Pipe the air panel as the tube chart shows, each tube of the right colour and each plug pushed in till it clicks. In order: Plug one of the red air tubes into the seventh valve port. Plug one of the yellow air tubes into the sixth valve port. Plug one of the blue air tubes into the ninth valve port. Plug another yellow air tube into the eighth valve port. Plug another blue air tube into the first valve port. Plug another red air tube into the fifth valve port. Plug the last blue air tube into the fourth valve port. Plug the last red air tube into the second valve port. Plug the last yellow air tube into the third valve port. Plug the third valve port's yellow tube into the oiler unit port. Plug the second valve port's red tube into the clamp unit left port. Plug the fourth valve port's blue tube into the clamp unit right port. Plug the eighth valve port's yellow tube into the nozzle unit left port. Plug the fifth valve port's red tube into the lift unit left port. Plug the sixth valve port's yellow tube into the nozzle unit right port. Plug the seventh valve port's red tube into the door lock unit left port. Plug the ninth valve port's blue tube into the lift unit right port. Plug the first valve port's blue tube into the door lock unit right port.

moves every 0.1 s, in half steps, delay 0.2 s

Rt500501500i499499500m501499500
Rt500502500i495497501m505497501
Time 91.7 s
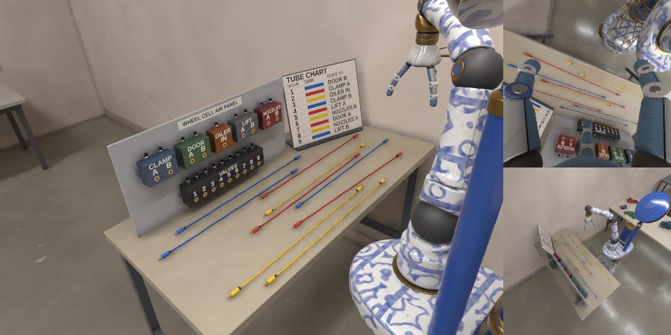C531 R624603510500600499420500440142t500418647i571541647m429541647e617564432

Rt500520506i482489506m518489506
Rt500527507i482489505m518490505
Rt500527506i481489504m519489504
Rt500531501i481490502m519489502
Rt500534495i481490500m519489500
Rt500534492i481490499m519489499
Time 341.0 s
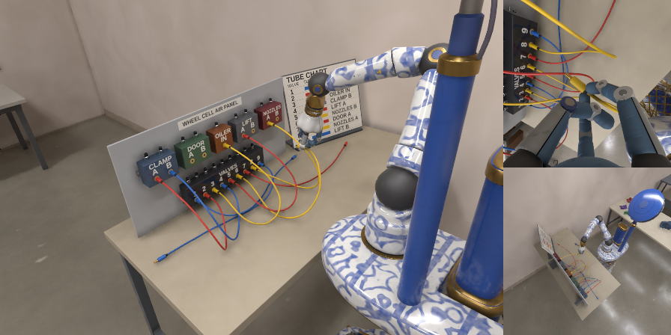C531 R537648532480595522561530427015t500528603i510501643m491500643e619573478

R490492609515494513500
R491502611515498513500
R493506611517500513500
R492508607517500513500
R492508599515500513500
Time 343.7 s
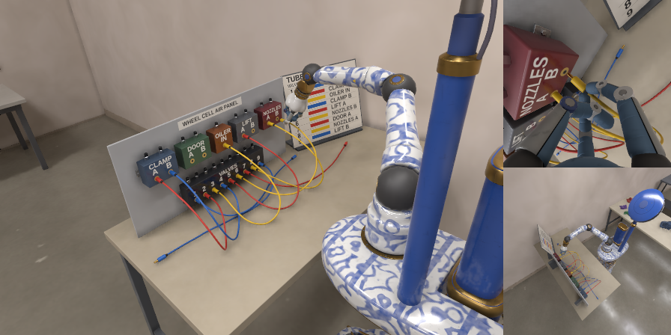C531 R527652587464586536561551439015t500528603i510501643m491500643e606597505

R496500502502498502500
R492500504
R492498506
R492500508
R492500508
R491496511
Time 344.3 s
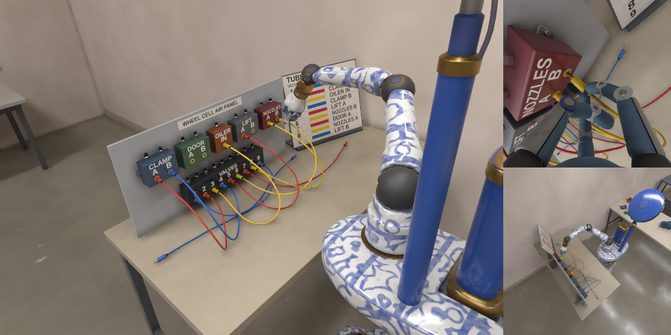C531 R526652588463585536561552440015t500528603i510501643m491500643e605598506

R485492515
R479492519
R479494521
R477496521
R477500519t500500498
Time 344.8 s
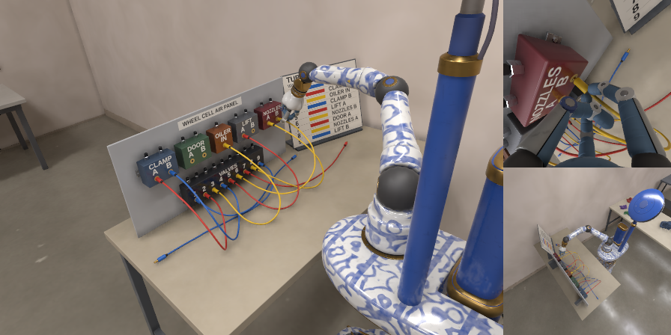C531 R523651591463586536561551440018t500528603i510507644m491507644e600600508

R483502515
R487502511t500500499
R496504502t500500501
R504504494
R509508487
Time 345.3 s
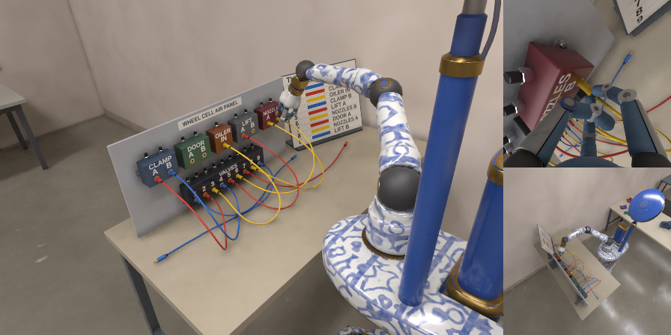C531 R522650593464586536561551440022t500528601i509512644m491511644e598600508

R513508485
R509506489
R506502494
hold
R504498496
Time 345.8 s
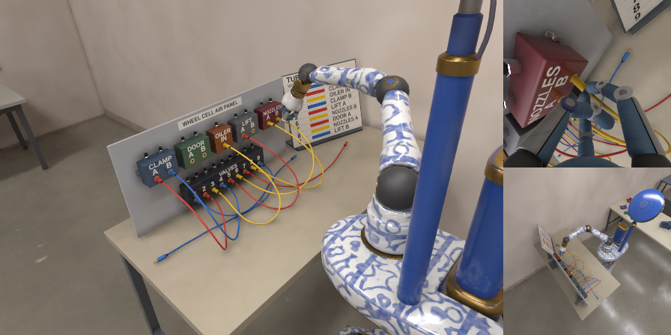C531 R524652590463585537561552440015t500528602i510500643m492500642e602599507

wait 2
Ri505504499m494504501
Ri507504499m493504499
Ri507505499m493505499
Ri508506500m492506500
Rt500500498i505506503m493507504
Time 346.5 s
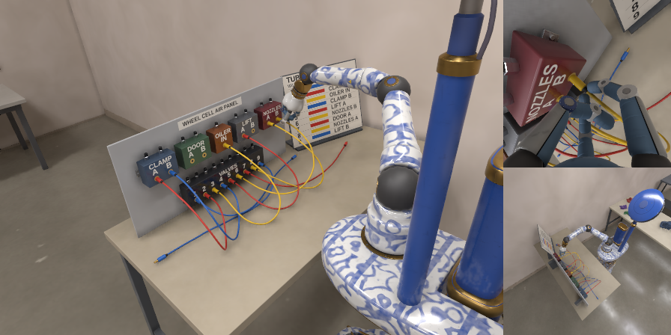C531 R525652590463585537561552440022t500528602i515503642m487502641e603599506

Ri502505504m496506505
Ri499503504m499504504
Ri498502502
hold
Rt500500501
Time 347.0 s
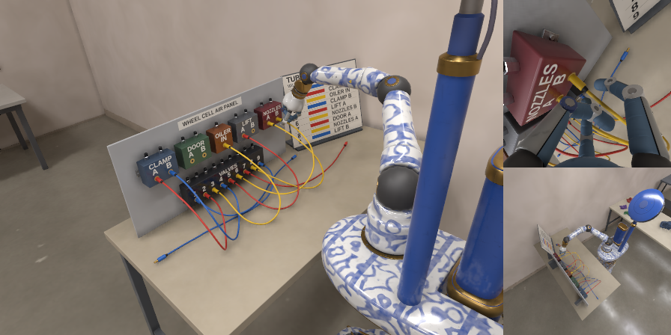C531 R524652590463585536561552440031t500528600i519510646m481510646e603599506

Rt500500502
hold
R502496498
R509478489
R521458481
R539446480500508500500e533470474
R551444487502518502500
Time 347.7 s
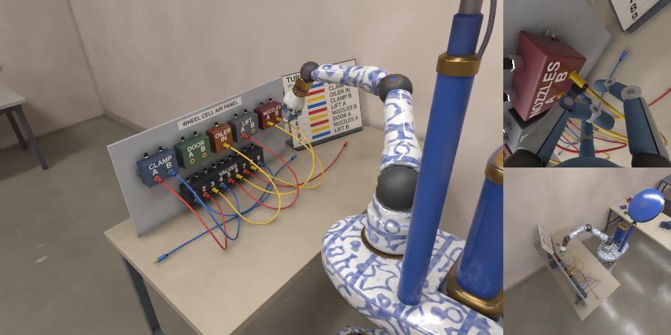C531 R527648588463585537561552440031t500528602i518510646m481510646e605596504

R558458503504526504500
R557478515504532504500
R557492523504534504500
R558502525506534502500
R560514524506536502500
